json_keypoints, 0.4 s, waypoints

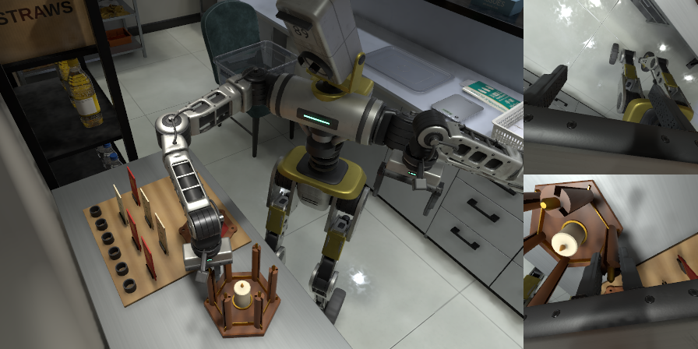R 520 -84 159, 0 0 -100, 66 -75 0, 23. L 220 271 354, 0 0 -100, 0 -100 0, 110. Base. Camera 925 259 1010, -65 -33 -69, -48 88 3
{"right": {"points": [519.6, -84.1, 279.3, 506.1, -67.6, 159.3, 534.2, -99.7, 159.3]}, "left": {"points": [220.3, 270.9, 474.4, 220.4, 205.8, 354.4, 220.2, 335.8, 354.4]}, "base": [0.0, 0.0, 0.000]}

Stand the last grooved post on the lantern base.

{"right": {"points": [519.5, -83.9, 275.3, 497.0, -57.7, 155.5, 541.5, -108.6, 155.1]}, "left": {"points": [220.2, 270.8, 474.1, 220.2, 205.7, 354.1, 220.1, 335.7, 354.1]}, "base": [-0.1, 0.0, 0.000]}
